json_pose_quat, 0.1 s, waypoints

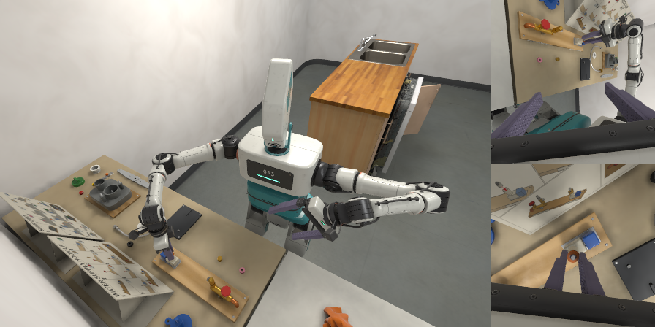R 525 -269 90, 0 1 -100, -70 -72 0, 23. L 332 143 315, 8 -78 -63, 8 -62 78, 128. Base. Camera 825 302 1033, -65 -39 -65, -48 88 -5
{"right": {"position": [0.525, -0.269, 0.090], "rotation": [0.002, -0.926, 0.377, 0.001], "gripper": 0.023}, "left": {"position": [0.332, 0.143, 0.315], "rotation": [0.432, 0.900, 0.054, 0.018], "gripper": 0.128}, "base": [0.000, 0.000, 0.000]}

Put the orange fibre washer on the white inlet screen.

{"right": {"position": [0.524, -0.269, 0.089], "rotation": [-0.003, -0.926, 0.377, 0.000], "gripper": 0.036}}
